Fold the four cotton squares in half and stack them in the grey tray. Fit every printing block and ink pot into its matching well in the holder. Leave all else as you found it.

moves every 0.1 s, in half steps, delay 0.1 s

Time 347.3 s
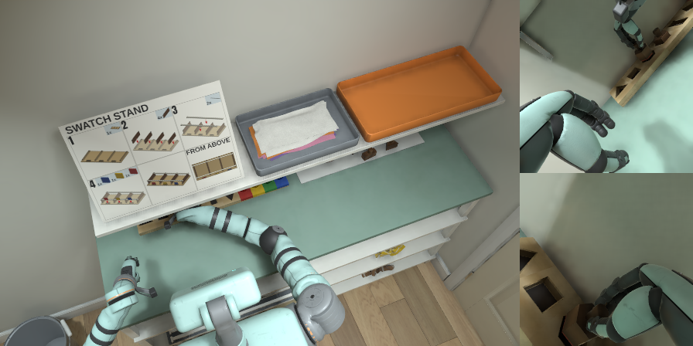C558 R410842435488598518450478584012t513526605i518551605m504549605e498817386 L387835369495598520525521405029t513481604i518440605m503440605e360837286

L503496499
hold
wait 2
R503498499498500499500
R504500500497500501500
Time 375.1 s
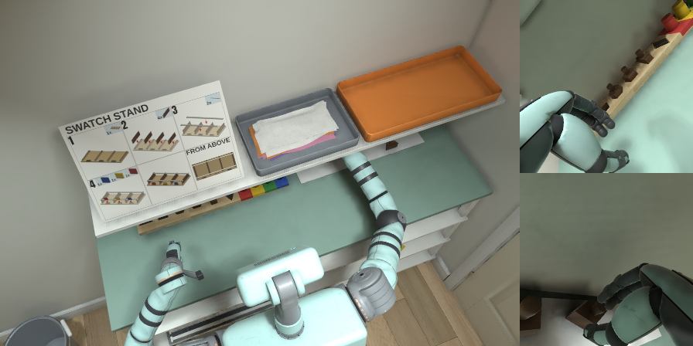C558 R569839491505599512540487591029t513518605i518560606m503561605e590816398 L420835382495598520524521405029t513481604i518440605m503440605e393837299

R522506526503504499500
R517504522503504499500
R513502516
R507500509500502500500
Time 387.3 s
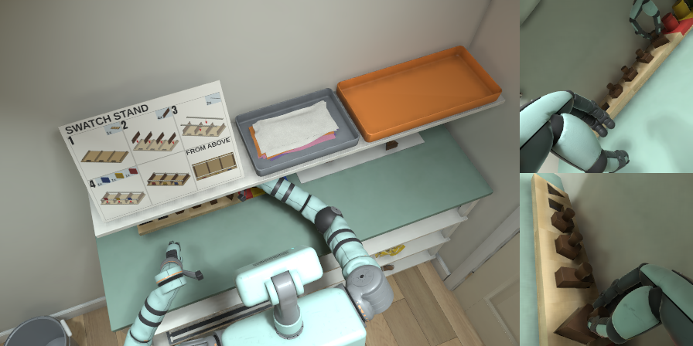C558 R456846451491599504413490548010t513526604i518548606m504550605e542818402 L420835382495598520524521405029t513481604i518440605m503440605e393837299

R501500496
hold
R503498499
hold
hold
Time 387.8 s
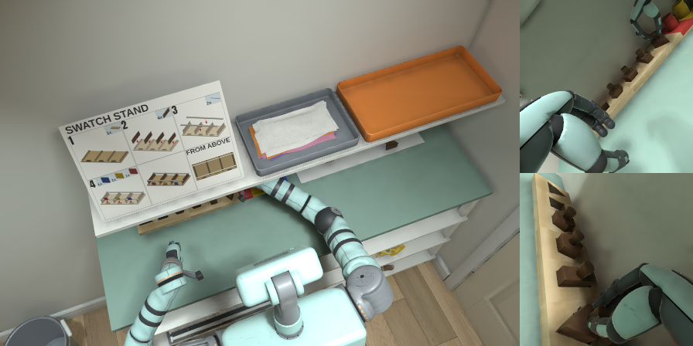C558 R456847451490599504413490548010t513526604i518548606m504550605e542818402 L420835382495598520524521405029t513481604i518440605m503440605e393837299

Rt501509498i499494498m500497499
Rt500501500i500499500m500499500
Rt500499500i500501500m500501500
Rt500499500i500501500m500502500
Rt500498500i500502500m500503500
Rt500498500i500503500m500503500
Rt500492500i500512499m500508500
Rt500493500i500510499m500506500
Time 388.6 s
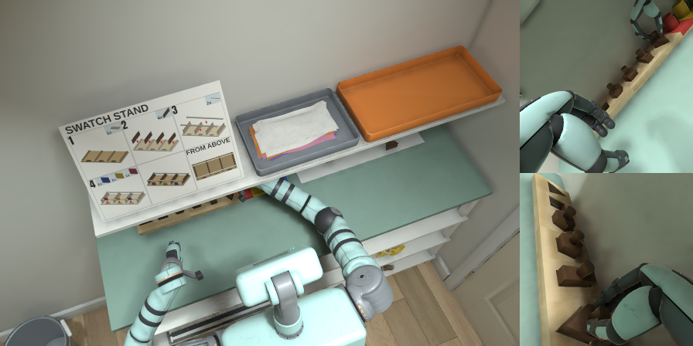C558 R456847451491599504413490548017t513523605i518551606m503554605e542818402 L420835382495598520524521405029t513481604i518440605m503440605e393837299

Rt500497500i500507499
hold
hold
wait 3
R503494497
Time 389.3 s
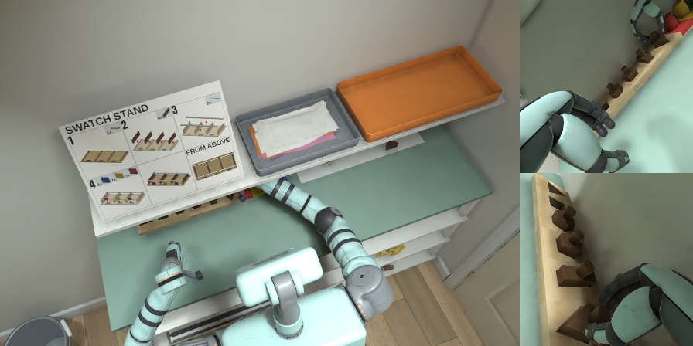C558 R456847451490599504413490548029t513519605i518560605m503560605e542818402 L420835382495598520524521405029t513481604i518440605m503440605e393837299

R503488497
R503482497
R503476497
R508474495
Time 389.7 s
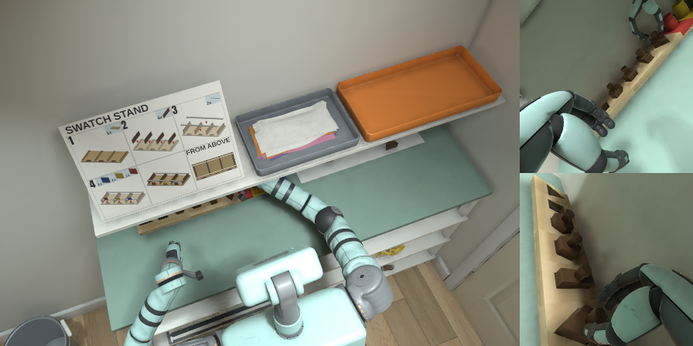C558 R456845451490599504413490548029t513519605i518561605m503560605e543818402 L420835382495598520524521405029t513481604i518440605m503440605e393837299

R516474493502502501500 L503496499
R525478490504504501500 L505496504
R535482492504506501500 L510498513
R554488499502510501500 L524498533500504500500
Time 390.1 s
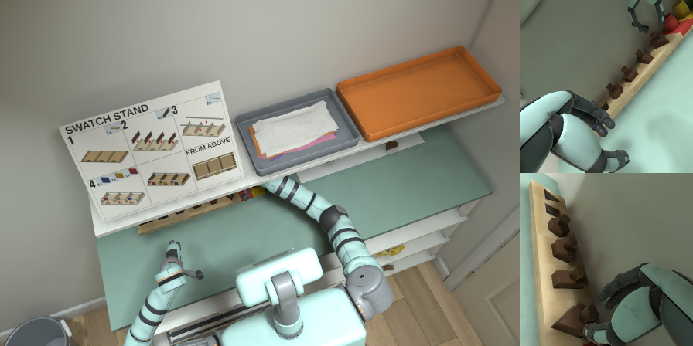C558 R460840450490599506414488550029t513519605i518561605m503560605e546817403 L420835382495598520524521405029t513481604i518440605m503440605e393837299

R570492508501514503500 L535498554498506499500
R579496513499514502500 L541500565498508499500
R582496517500514500500 L544500569498508499500
R582494515500516500500 L544500569500508500500
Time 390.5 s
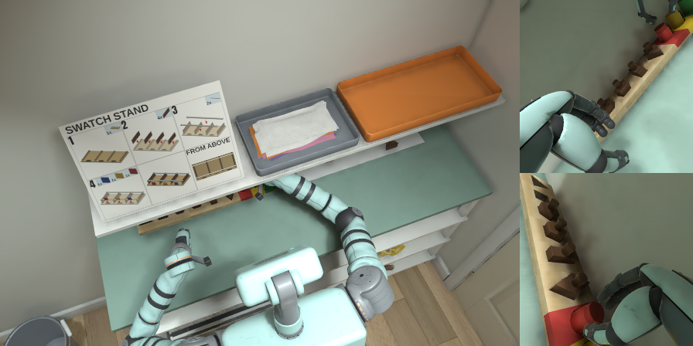C558 R475839452489599508420487558029t513519605i518561605m503560605e559821403 L427836395496598518520519404029t513481604i518440605m503440605e396837312

R580494514500516500500 L542500568500508500500
R580494514500516500500 L542498568500506500500
R578496513500514500500 L544500569498506499500
R571496515500512500500 L547500568498508499500
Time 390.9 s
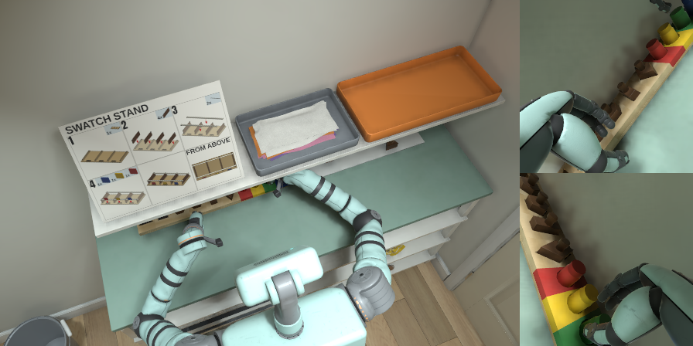C558 R493838456490599510428486568029t513519605i518561605m503560605e573822401 L437837411497598517515517403029t513481604i518440605m503440605e403836327

R565496515500512500500 L548500564501510498500
R561496513498510499500 L549498562501508498500
R557498514498510499500 L551498561500508500500
R555498513500510500500e526500489 L551498561500510500500
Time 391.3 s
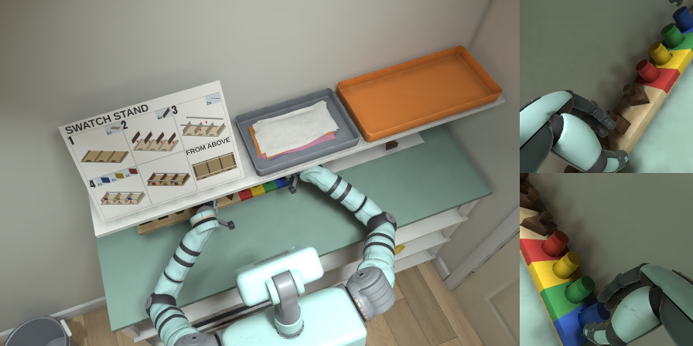C558 R507838459491599510434486574029t513519605i518561605m503560605e584821398 L447837425498599515509515402029t513481604i518440605m503440605e411833341

R555496513501508498500e527500487 L551498561501510498500
R555496513501508498500e526496489 L552500559501510498500
R555498513500510500500 L552500559498510499500
R555498513500510500500 L551498561500508500500
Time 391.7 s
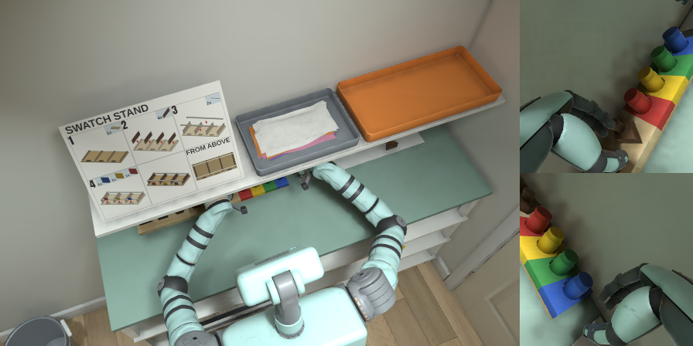C558 R520838463491599511439486578029t513519605i518561605m503560605e591820395 L459838439499599514502514401029t513481604i518440605m503440605e420827352

R553496512501508498500 L548498557501508498500
R539496509499506497500 L535498542501506498500
R522496504498504499500 L520496525503504499500
R509496499500502500500 L507496509
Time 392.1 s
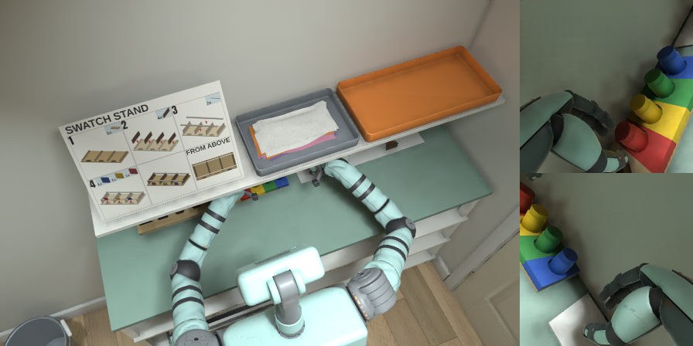C558 R530839466492599510443487581029t513519605i518561605m503560605e597819392 L468838451500599513497513401029t513481604i518440605m503440605e430819360

hold
L499496497500500500500
hold
hold
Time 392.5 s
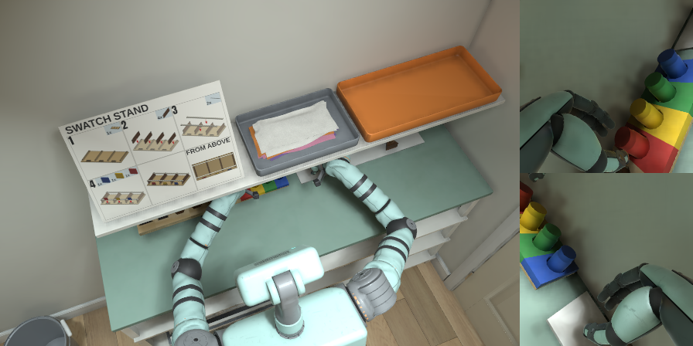C558 R531839466492599511444487582029t513519605i518561605m503560605e598819392 L469838452500599513496513401029t513481604i518440605m503440605e431818361

hold
hold
R497496497 L498496495
R495496496 L495496496
hold
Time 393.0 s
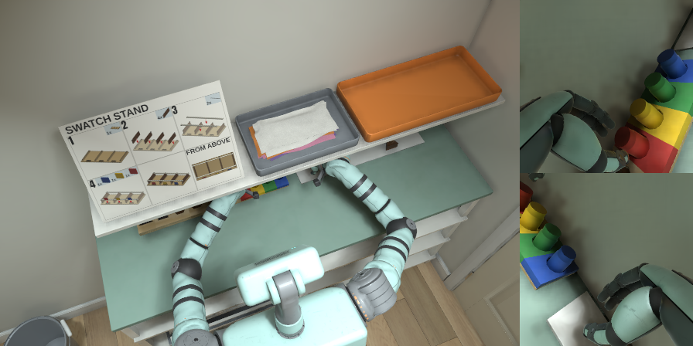C558 R531839466492599511444487582029t513519605i518561605m503560605e597819392 L469838452500599513496513401029t513481604i518440605m503440605e431818361

hold
hold
R499496497 B500497500
B500490500
B500479500
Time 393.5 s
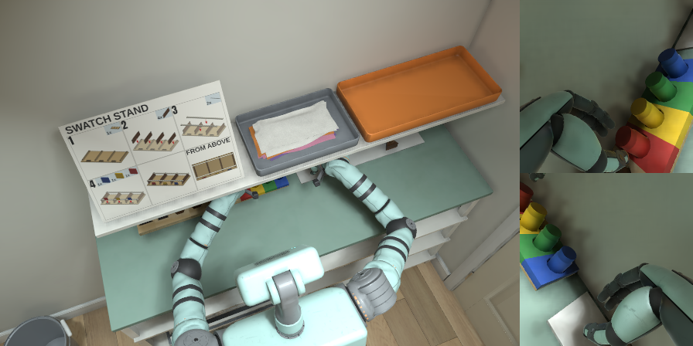C558 R531838466493599511444487582029t513519605i518561605m503560605e598819392 L469838452500599513496513401029t513481604i518440605m503440605e431818361

L507498498 B500468500
B500458500
B500450499
L503496499 B500443499
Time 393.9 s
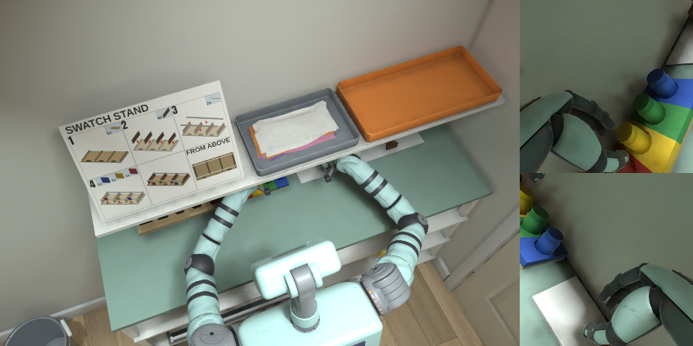C558 R543838470493599511444487582029t513519605i518561605m503560605e610819397 L481838456501599513496513401029t513481604i518440605m503440605e444818366

B500439500
B500436500
B500435499
B500436499
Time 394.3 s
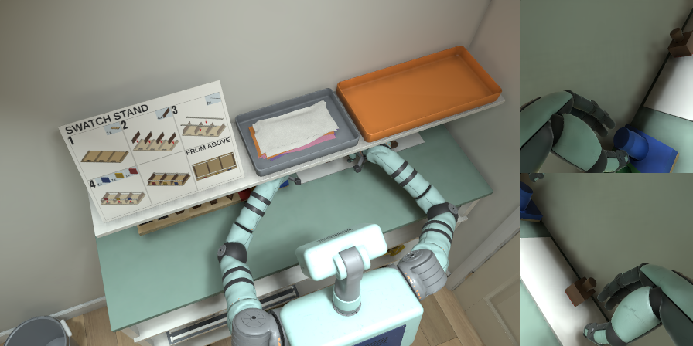C558 R569839479493599511444487582029t513519605i518561605m503560605e636819406 L507838465500599513496513401029t513481604i518440605m503440605e469818375

B500440500
B500445500
B500453499
B500462499
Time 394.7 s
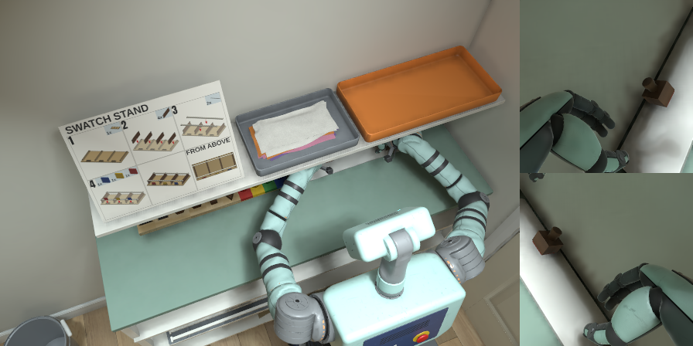C558 R595839488492599511444487582029t513519605i518561605m503560605e661819415 L533838475500599513496513401029t513481604i518440605m503440605e494818384

B500471500
B500481500
hold
hold
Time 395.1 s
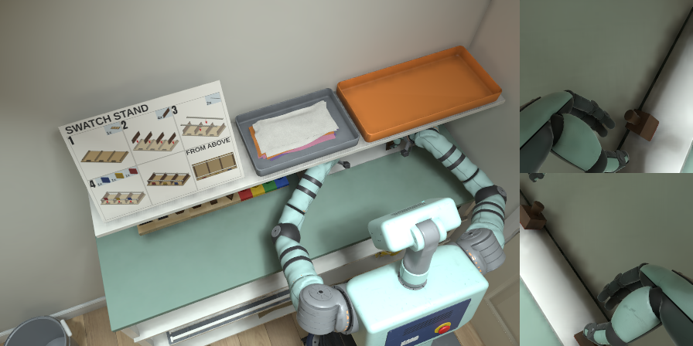C558 R608839493492599511444487582029t513519605i518561605m503560605e674819419 L546838479500599513495513401029t513481604i518440605m503440605e507818388

hold
hold
hold
hold
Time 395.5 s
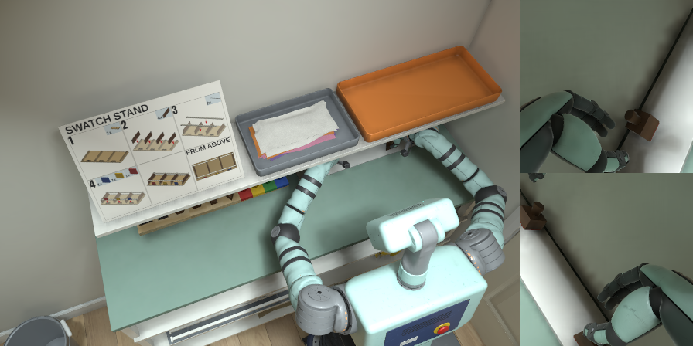C558 R607838493493599511444487582029t513519605i518561605m503560605e674819419 L545838479501599513496513401029t513481604i518440605m503440605e507818389

hold
hold
hold
hold
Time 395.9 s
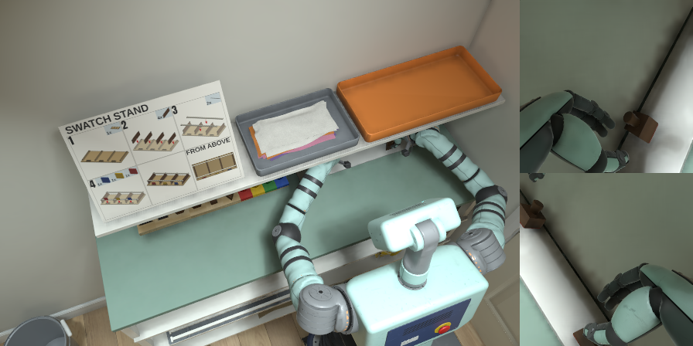C558 R607839493493599511444487582029t513519605i518561605m503560605e674819419 L546838479500599513495513401029t513481604i518440605m503440605e507818389

R504498501 L504498501500502500500
R508500507500502500500 L507500509500504500500
R511502517500504500500 L512502520500506500500
R514504525500504500500 L517506528500508500500
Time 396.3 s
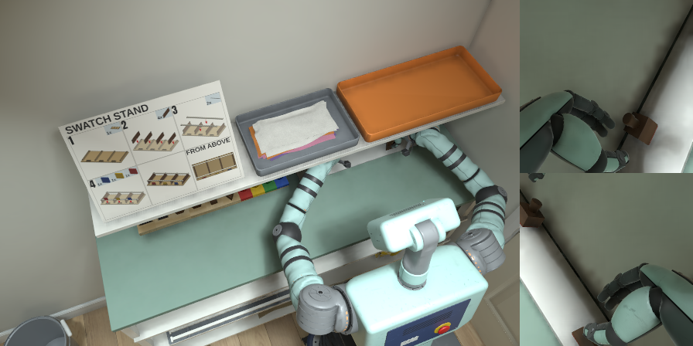C558 R608839494493599511445487582029t513519605i518561605m503560605e674819419 L546839480500599513494513401029t513481604i518440605m503440605e508817389

R518506526500504500500 L520508531503510499500
R519506524502504501500 L519506529503510499500
R513508518503504499500 L514506520
R507510509 L506510511500504500500
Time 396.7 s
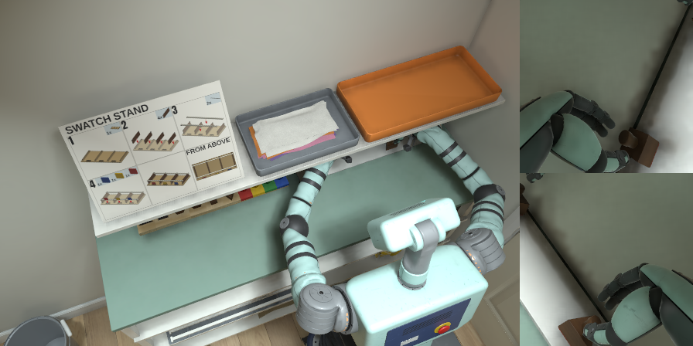C558 R612841500493599511447487584029t513519605i518561605m503560605e673819420 L551841488502599513487513402029t513481604i518440605m503440605e514812393

R503510503 L502512501
R501512498 L499512497
R499512497 L499512497
R499512497 L500512496
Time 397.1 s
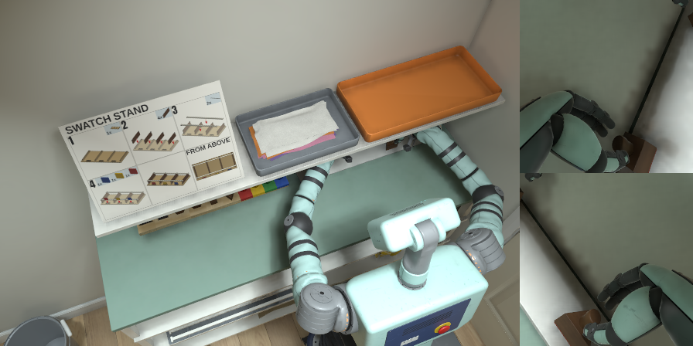C558 R613845502493599511448487584029t513519605i518561605m503560605e672820420 L552844489502599513485513402029t513481604i518440605m503440605e517811394

R499508497 L500508496
R499502497 L500504496
R500500496
hold
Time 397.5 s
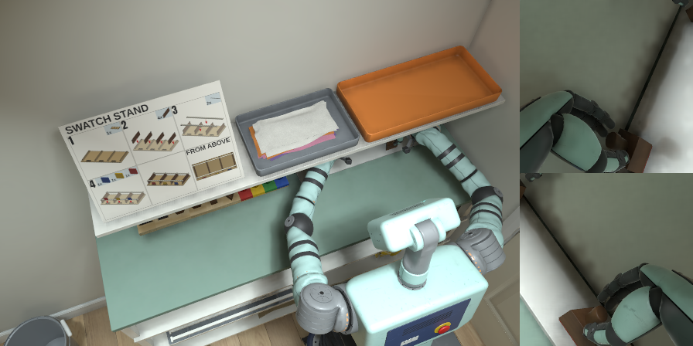C558 R613847502493599511448487584029t513519605i518561605m503560605e672821419 L552847489502599513485513402029t513481604i518440605m503440605e517812393

R499496497
hold
Rt500504500i499498500m500497500 Lt500498500i499502500m500503500
Rt500506500i499496500m500495500 Lt500496500i499504500m500505500
Rm500495500 Li500504500m500505500
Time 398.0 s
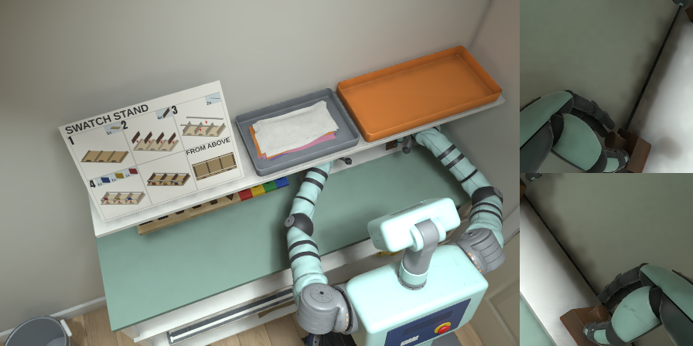C558 R613847502493599511448487584026t513520605i518560605m503558605e672821419 L552847489502599513485513402027t513481604i518440605m503441605e517812393

Rt500505500i500496500m500495500 Lt500496500i500505500m500505500
Rt500504500i500496500m500495500 Lt500497500i500505500m500505500
Rt500505500i500496500m500495500 Lt500497500i500505500m500505500
Rt500501500i500496500m500495500 Lt500497500i500505500m500505500
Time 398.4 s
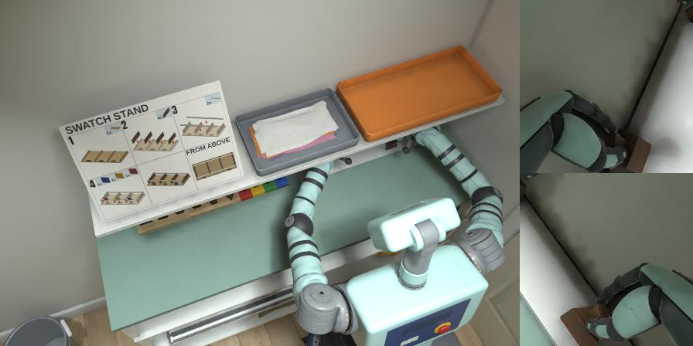C558 R613847502493599511448487584016t513525605i517555605m503553606e672821419 L552847489502599513485513402017t513476604i518446605m503447605e517812393

Ri500496500m500500499 Lt500496500i500505500m500505500
Rt500502499i500499500m500498499 Lt500499500i500501500m500501500
Rt500510497i500498499m500497498 Lt500493498i500504498m500502498
Rt501515496i500494498m500495499 Lt501487496i499507497m500503498
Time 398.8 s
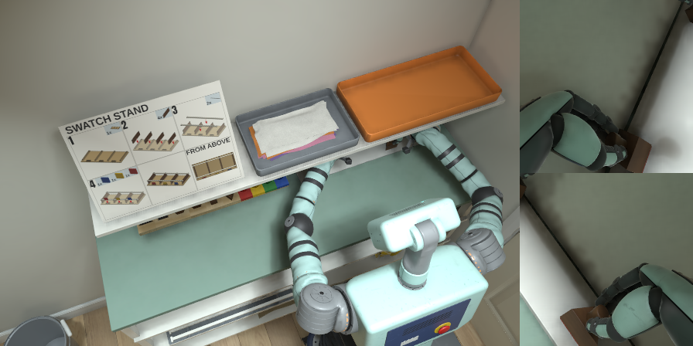C558 R613847502493599511448487584014t513525605i517553605m503552605e672821419 L552847489502599513485513402014t513476605i518449606m503450606e517812393

Rm500495498 Lt501484494i499510496m500505497
Lt501485495
Rt500511497m501494498 Li500511496m501506497
Lm501506498
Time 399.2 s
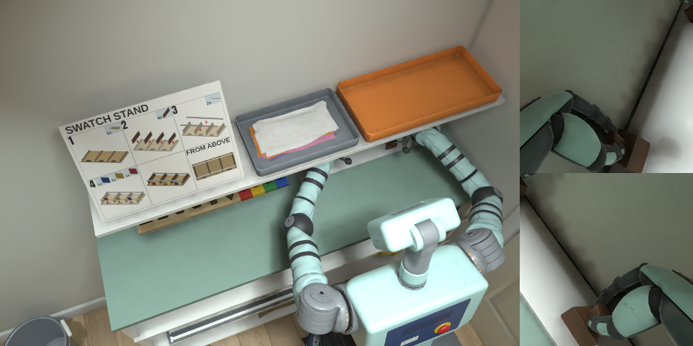C558 R613847502493599511448487584011t513528605i518553605m503552606e672821419 L552847489502599513485513402011t513474604i517449605m503450605e517812393

hold
hold
R499492497 L500494496
R500488496 L498490495
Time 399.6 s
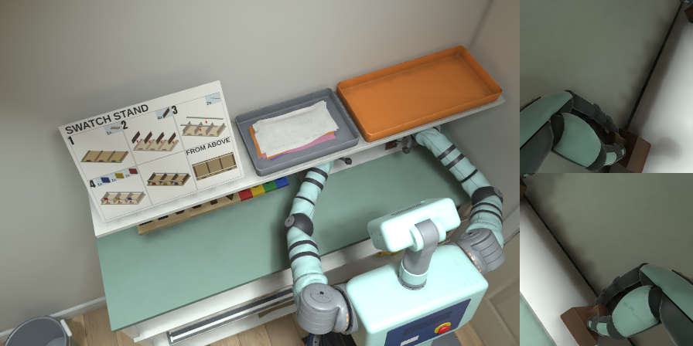C558 R613847502493599511448487584012t513528605i518552605m504552606e672821419 L552847489502599513485513402011t513474604i519450605m503450605e517812393

R498482493 L499482491
R500478489 L499478487
R498478482 L497478475
R495482474 L495480464
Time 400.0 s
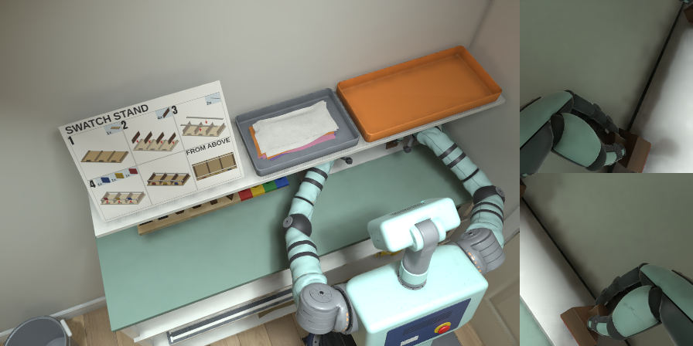C558 R613844500493599511448487584012t513527605i518552605m504551606e673820419 L552844488502599513485513402011t513474604i519450605m503450605e516813393

R493482469 L493484457
R491484467 L491486451e462516483
R486486465 L491486450
R478488464t501513496i499493498 L489490451
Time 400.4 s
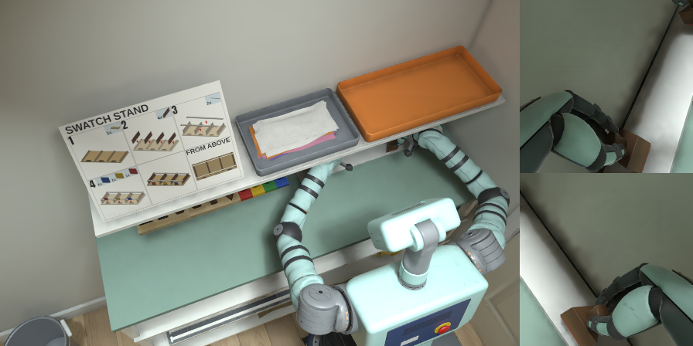C558 R612841494493599512448487584012t513527605i518552605m504551606e676819417 L550841478502599513485513402011t513474604i519450605m503451605e508818389

R470492461 L484494451
R465494457t501514495i499492497m500494497 L481494450
R463494456t501516494i500491497m500493497 L481494450
R464496459 L482496452
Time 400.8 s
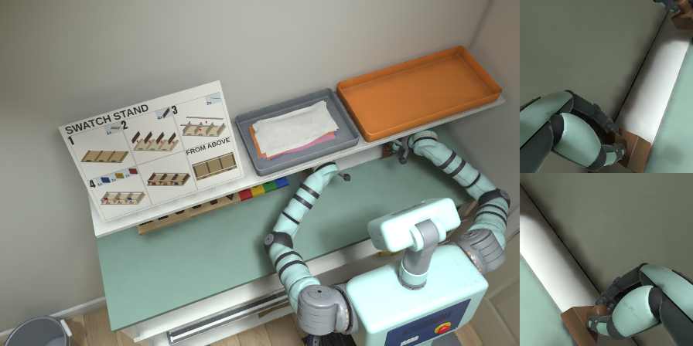C558 R605840485493599512448487584011t513528605i517552605m503551606e676820417 L547840468502599513485513402011t513474604i519450605m503451605e501823384

R474496468t501516494 L486498465
R482496480 L492498477
R491496490t500514495i499492497 L496496488
Rt500511497i499494498m501495498
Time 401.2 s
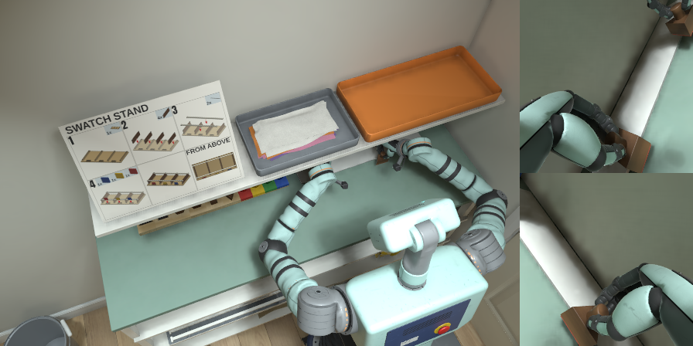C558 R600840480493599512448487584011t514528604i518552605m503551606e675822417 L545840461502599513485513402011t513474604i519450605m503451605e497827379

hold
hold
Rm500495498 B500502500
B500506500
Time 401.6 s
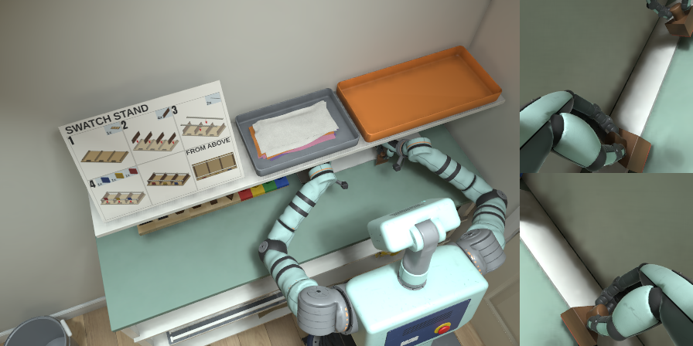C558 R600840480493599511448487584012t513527605i518552605m504551606e675822417 L545840461502599513485513402011t513474604i519450605m503451605e497827379

B500513500
B500521500
B500528500
B500534500
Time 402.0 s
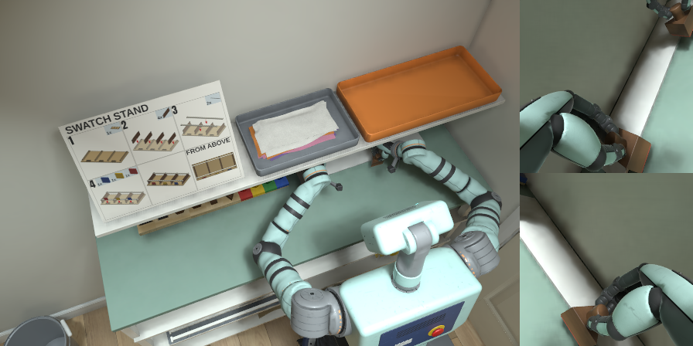C558 R594840477493599511448487584012t513527605i518552605m503551606e669822415 L538840459502599513485513402011t513474604i519450605m503451605e491827377

B500540499
B500546499
B500552500
Lt502485495 B500556500
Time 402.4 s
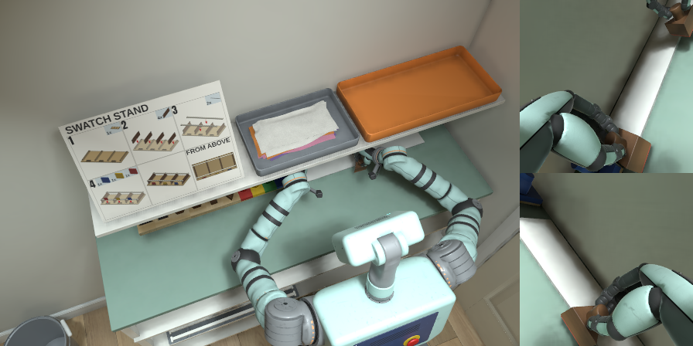C558 R576840471493599511448487584012t513527605i518552605m503551606e653822409 L521840453502599512485513402011t513474604i519450605m503451605e475827372

B500560500
B500564500
B500566500
B500568499
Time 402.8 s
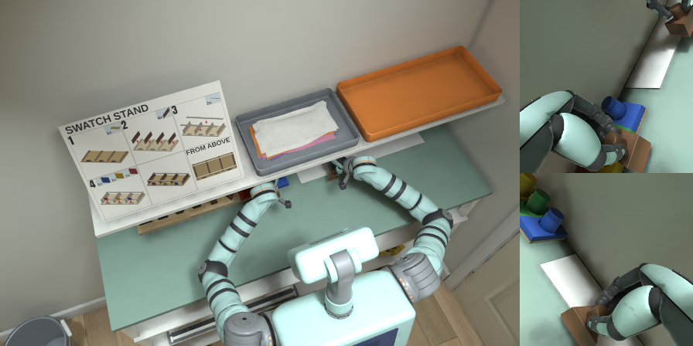C558 R550840462493599511448487584012t513527605i518552605m503551606e628822400 L495840444502599513485513402011t514474604i519450605m503451605e450827363

B501570499
B501571500
B500570500
B500569500
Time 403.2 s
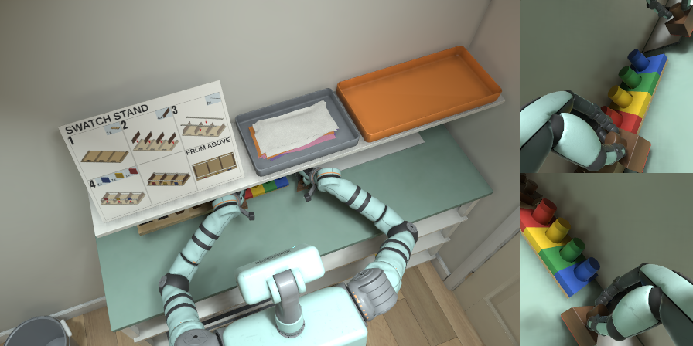C558 R520840452493599511448487584012t513527605i518552605m503551606e599822390 L465840434502599513485513402011t514474604i519450605m503451605e420827353

B500568500
B500565499
B500562499
B500559500
